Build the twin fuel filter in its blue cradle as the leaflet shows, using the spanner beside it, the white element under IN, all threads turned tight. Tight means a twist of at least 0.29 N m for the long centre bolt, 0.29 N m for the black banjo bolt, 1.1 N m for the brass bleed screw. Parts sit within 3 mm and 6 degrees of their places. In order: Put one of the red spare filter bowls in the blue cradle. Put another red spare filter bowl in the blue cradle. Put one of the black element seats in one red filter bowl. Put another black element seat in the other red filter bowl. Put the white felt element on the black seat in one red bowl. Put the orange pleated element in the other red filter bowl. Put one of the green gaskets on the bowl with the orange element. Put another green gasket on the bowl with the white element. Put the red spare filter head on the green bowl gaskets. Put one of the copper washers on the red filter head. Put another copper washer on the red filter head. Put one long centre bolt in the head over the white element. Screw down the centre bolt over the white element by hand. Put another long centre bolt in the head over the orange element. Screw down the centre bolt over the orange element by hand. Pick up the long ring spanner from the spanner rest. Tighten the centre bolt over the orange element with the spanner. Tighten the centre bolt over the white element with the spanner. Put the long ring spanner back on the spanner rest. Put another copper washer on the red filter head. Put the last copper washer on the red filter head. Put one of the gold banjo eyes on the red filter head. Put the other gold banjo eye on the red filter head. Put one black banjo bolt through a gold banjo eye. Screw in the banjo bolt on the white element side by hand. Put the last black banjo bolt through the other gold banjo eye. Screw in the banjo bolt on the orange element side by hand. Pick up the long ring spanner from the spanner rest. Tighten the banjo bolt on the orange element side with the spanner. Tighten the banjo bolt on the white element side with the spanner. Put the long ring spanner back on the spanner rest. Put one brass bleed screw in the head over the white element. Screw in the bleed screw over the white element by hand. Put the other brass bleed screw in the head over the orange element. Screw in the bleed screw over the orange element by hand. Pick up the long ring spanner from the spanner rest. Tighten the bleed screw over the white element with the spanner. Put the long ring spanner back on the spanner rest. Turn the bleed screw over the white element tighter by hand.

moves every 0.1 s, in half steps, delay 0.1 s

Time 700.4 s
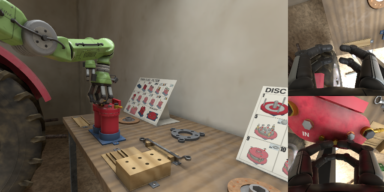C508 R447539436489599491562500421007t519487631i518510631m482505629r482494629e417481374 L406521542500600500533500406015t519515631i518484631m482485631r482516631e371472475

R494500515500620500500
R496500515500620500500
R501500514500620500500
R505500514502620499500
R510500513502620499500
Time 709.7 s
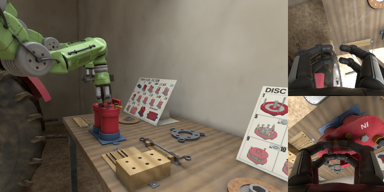C508 R455540439514599499512500599007t518488631i518511631m482506629r482494629e414495372 L405521542500600499533500406015t519515631i518484631m482485631r482516631e371472474

R494500482500618500500
R492500483500612500500t500506497i500490495m500494497r500506497
R494500489500572500500t500502499i500497499m500498499r500502499
Rt500499500i500501500m500501500r500499500
R501500494500504500500t500499500i500502500
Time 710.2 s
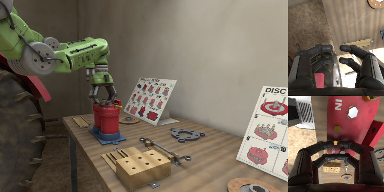C508 R453540436509599490577500564007t518488631i518511631m482507630r482494629e415494374 L406521542500600499533500406015t519515631i518484631m482485631r482516631e371472474

Rt500498500i500503500m500502500r500498500
Rt500497500i500503500m500503500r500498500
R499498498t500496500i500504500m500504500r500496500
Rt500498499i500502499m500505500r500494500
Rm500505501r500495501
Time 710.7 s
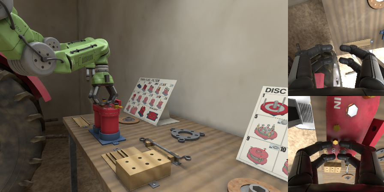C508 R454540436509599490577500564015t518484631i518515631m482511630r482490629e415494374 L406521542500600499533500406015t519515631i518484631m482485631r482516631e371472475

Rt501501500i500499500r500496501
hold
hold
R504498502500452500500
R507498510500402500500
R505500514500382500500t500500499
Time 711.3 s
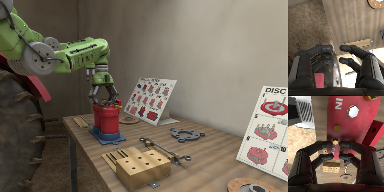C508 R454540437511599492560500580014t519485631i518515631m482514630r482486630e415494373 L406521542500600499533500406015t519515631i518484631m482485631r482516631e371472474

R502498513500380500500
R500498513500380500500
R497498512502380499500
R494500512502380499500
R490500510501382502500
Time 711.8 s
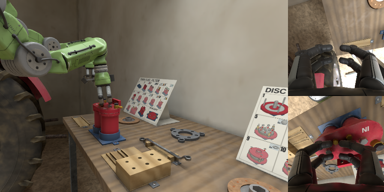C508 R454540441513599506457500590013t519485630i518515631m482514630r482486630e413495369 L406521542500600499533500406015t519515631i518484631m482485631r482516631e371472475

R489498508500382500500
R485498506500380500500
R484498502500380500500
R483498498500380500500
R482500493500380500500
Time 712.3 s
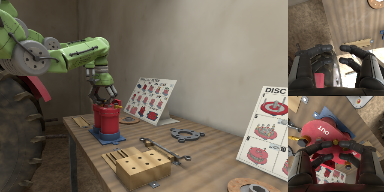C508 R451540444501599514400500504013t519485630i518515631m482514630r482486630e414493369 L406521542500600499533500406015t519515631i518484631m482485631r482516631e371472475

R483498490501380502500
R486498488501380502500e510474510
R488498487500380500500
R491498484500380500500
R494498482500380500500
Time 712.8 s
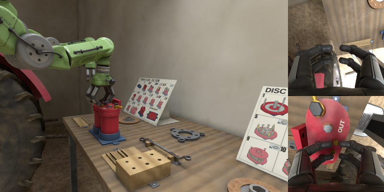C508 R447540442488599507451500413013t519485630i518515631m482514630r482486630e416488371 L406521542500600500533500406015t519515631i518484631m482485631r482516631e371472475

R498498481500380500500
R500500480500380500500
R504498482501380502500
R507498482501380502500
R511498484502380499500
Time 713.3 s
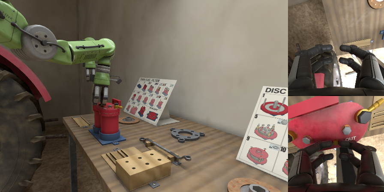C508 R447540437488599492554500416013t519485630i518515631m482514630r482486630e417481374 L406521542500600499533500406015t519515631i518484631m482485631r482516631e371472474

R510500487502388499500t500503500i500497499m500497500r500503500
R507498492500428500500t500505500i500494499m500495500r500505500
hold
R500500497500496500500t500504500i500495500m500495500r500505500
R500500497t500499500i500500499m500495500r500505500
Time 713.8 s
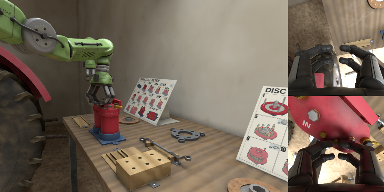C508 R449540435495599487594500466007t519488631i518511631m482510631r482490630e416478374 L405521542500600499533500406015t519515631i518484631m482485631r482516631e371472474

Ri500500499m500495500r500505500
Rt500501498i500497498m500499499r500501499
Rt500505498i500493497m500496497r500504497
Rt500508496i500489495m500492494r500508494
Rt500509496i500488494m500491494r500509494
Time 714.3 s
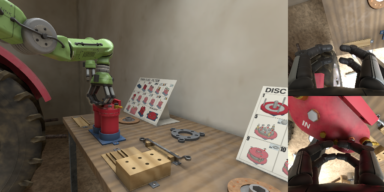C508 R449540435495599487594500466007t519487631i518511631m482507630r482494630e416478374 L406521542500600499533500406015t519515631i518484631m482485631r482516631e371472475

R498500497500508500500
R493500500500548500500
R490500503500590500500
R489500508500610500500
R490500510500616500500
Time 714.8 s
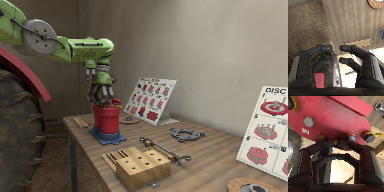C508 R447540436490599490571500430007t519488631i518511631m482506629r482494629e417481374 L406521542500600500533500406015t519515631i518484631m482485631r482516631e371472475

R494500512500616500500
R497500512500616500500
R501500514500616500500
R504500515500616500500
R507500512500616500500
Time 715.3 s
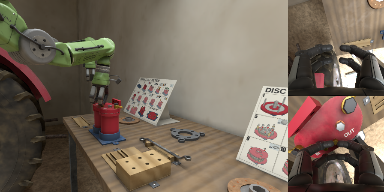C508 R446540441487599503474500403007t519488632i518511631m482506629r482494629e416488371 L405521542500600499533500406015t519515631i518484631m482485631r482516631e371472475

R510500510500616500500
R513500508500618500500
R515500506502616499500
R517500502502616499500
R516500498500616500500
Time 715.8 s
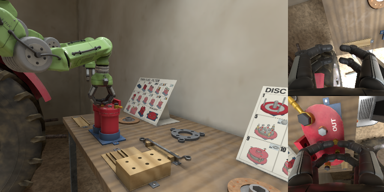C508 R449540444497599513403500475007t519488632i518511631m482506629r482494629e414493369 L405521542500600499533500406015t519515631i518484631m482485631r482516631e371472475

R516502495500616500500
R517502492500616500500
R514500489500616500500
R514500485500616500500
R510500483500616500500
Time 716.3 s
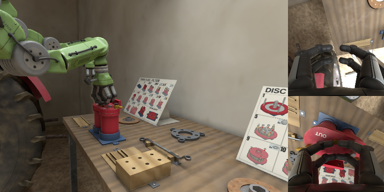C508 R454540443510599510431500572007t519488632i518511631m482506629r482494629e413495369 L405521542500600500533500406015t519515631i518484631m482485631r482516631e371472475

R507500482500616500500
R503502480499616498500
R501500482499608498500
R500500487500568500500
R500500493500526500500
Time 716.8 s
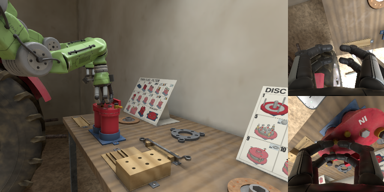C508 R455540439514599497523500597007t519488632i518511631m482506629r482494629e414494372 L406521542500600500533500406015t519515631i518484631m482485631r482516631e371472474

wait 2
Rt500506496i500490494m500494496r500506496
Rt500502499i500496498m500498499r500502499
Rt500499500i500501500m500501500r500499500
Rt500498500
Rt500497500i500502500m500502500r500498500
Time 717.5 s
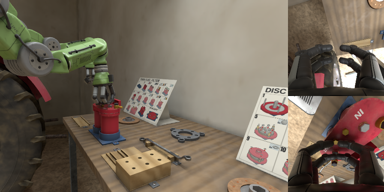C508 R455540438514599496528500596008t519488632i518512631m482507630r482493629e414494372 L406521542500600499533500406015t519515631i518484631m482485631r482516631e371472474

Rt500497500i500503500m500502500r500498500
Rt500495500i500506500m500507500r500493500
Rt500498500i500503500m500507501r500493501
Rt500499499i500502499m500506501r500494501
Ri500500499r500496501
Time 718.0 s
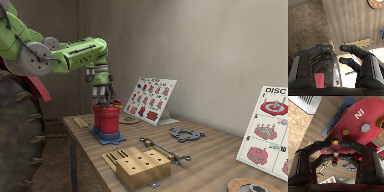C508 R455540438514599496528500596017t519483632i518516631m482514630r482486630e414494372 L406521542500600499533500406015t519515631i518484631m482485631r482516631e371472474

hold
R500492497
R500484497m500501500
R500470497
R499460496t500501500
R498454497
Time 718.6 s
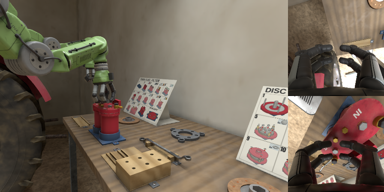C508 R455536438514599496528500596017t519483631i518516631m482516630r482484630e414493373 L406521542500600499533500406015t519515631i518484631m482485631r482516631e371472474

R499456498
R499472498
R500490497
hold
R500498497
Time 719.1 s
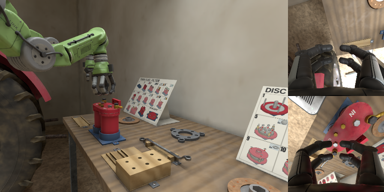C508 R455529438514599496528500596016t519484631i518516631m482516630r482484630e415491374 L406521542500600499533500406015t519515631i518484631m482485631r482516631e371472475

Rt500499500
Rt500493506i500506506m500507506r500493506
Rt500477515i500524516m500524516r500476516
Rt500458517i500539517m500540517r500460517
Rt499452510i500546511m500546511r500454511
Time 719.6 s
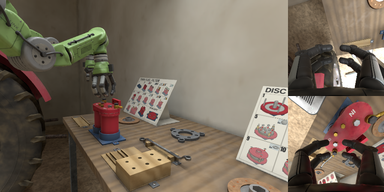C508 R455529438514599496528500596074t519454648i518544648m482544647r482456647e415491374 L406521542500600500533500406015t519515631i518484631m482485631r482516631e371472474

hold
Rt500481498i500522498m500522498r500478498
hold
Rt500497499i500506498
R499496496t500501499i500500499m500500499r500500499
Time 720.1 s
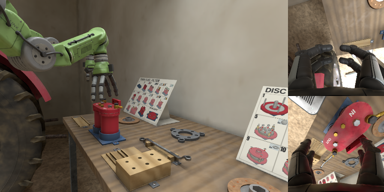C508 R455529438514599496528500596126t519426647i518573647m482573647r482427647e415491374 L406521542500600499533500406015t519515631i518484631m482485631r482516631e371472474

R510478490501504502500
R521462484501508502500t500504500i500498500m500498500r500502500
R527468482503510500500i500498501m500498501r500502501e512478499
R528488481503510500500t500507502i500492503m500492503r500508503
R529504478501510502500t500504500i500496500m500495500r500504500
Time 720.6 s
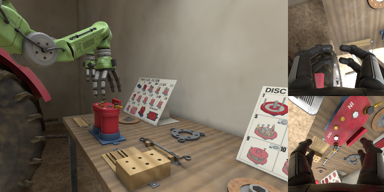C508 R460523435512599497534499594122t519431647i518570648m482570648r482430648e417487373 L406521542500600499533500406015t519515631i518484631m482485631r482516631e371472474

R530510480501510502500t500503500m500497499
R530514480501510502500t500501499i500500498m500500498r500500498
R530516480501510502500t500502500i500498499m500498499r500502499
R530516480503510500500t500502500i500497500m500496500r500503500
R530516480503510500500t500503500i500496500m500495500r500504500
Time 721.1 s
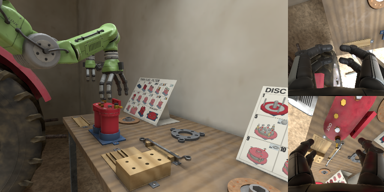C508 R468527431510599497542499591112t519436647i518564647m482564647r482435647e420489372 L406521542500600499533500406015t519515631i518484631m482485631r482516631e371472475

R530518480503510500500t500503500i500496500m500496500r500504500
R529520478501510502500t500503500i500496500m500496500r500504500
R530520477501510502500t500502500i500496500m500496500r500504500
R530520480503510500500t500505500i500496500m500495500r500504500
R530522480503510500500t500502500i500496500m500495500r500504500
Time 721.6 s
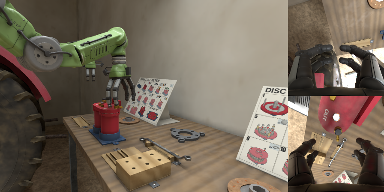C508 R476533426509600497551498586102t519441647i518559647m482558647r482441647e423491370 L406521542500600500533500406015t519515631i518484631m482485631r482516631e371472475

R530520480501510502500t500505500i500496500m500495500r500504500
R530520480501510502500t500502500i500496500m500495500r500504500
R529520478503510500500t500505500i500496500m500495500r500504500
R529520478503510500500t500507500i500496500m500495500r500504500
R529520478501510502500t500505500i500496500m500495500r500504500
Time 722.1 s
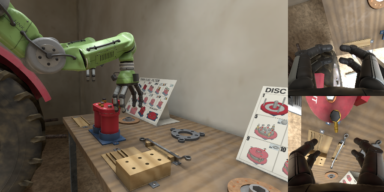C508 R484538421507600498558497581090t519447647i518553647m482551647r482447647e426492369 L406521542500600500533500406015t519515631i518484631m482485631r482516631e371472475

R530520480501510502500t500507500i500495500m500495500r500504500
R530520480501510502500t500503500i500495500m500495500r500504500
R530520480501510502500t500506500i500495500m500495500r500505500
R530520480503510500500t500502500i500495500m500495500
R529520478503512500500t500506500i500495500m500496500r500505500
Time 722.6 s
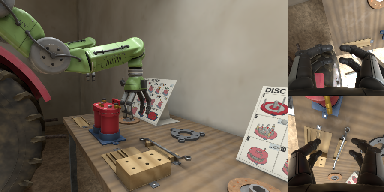C508 R492544417505600498566498575076t518455647i518547647m482544647r482453647e430492369 L406521542500600500533500406015t519515631i518484631m482485631r482516631e371472475

R530520480503510500500t500503500i500495500m500495500r500505500
R530520480501510502500t500507500i500495500m500496500r500505500
R528520481501510502500t500504500i500495500m500495500r500505500
R529520478500510500500t500505500i500495500m500495500r500505500
R530520480500510500500t500505500i500495500m500495500r500505500
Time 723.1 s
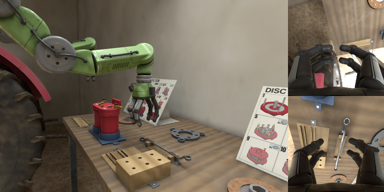C508 R500550412503600499573499569062t518462647i518540647m482537647r482459647e435491368 L406521542500600500533500406015t519515631i518484631m482485631r482516631e371472474

R530520480501510502500t500505500i500495500m500495500r500505500
R528520481503510500500t500505500i500495500m500495500r500505500
R529520478503510500500t500505500i500495500m500495500r500505500
R529520478501510502500t500506500i500495500m500495500r500505500
R530518480501510502500i500495500m500496500r500505500
